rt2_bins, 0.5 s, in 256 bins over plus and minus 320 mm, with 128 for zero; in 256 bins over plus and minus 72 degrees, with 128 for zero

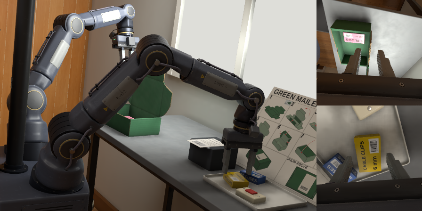R 515 -415 48, 0 0 -100, -95 31 0, 65. L 523 356 219, 1 -35 -94, 99 10 -3, 31. Base. Camera -486 -1507 524, 52 82 -21, 85 -51 13

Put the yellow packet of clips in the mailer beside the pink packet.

0 128 128 121 128 128 128 104 128 128 128 128 128 128 184 128 128 128
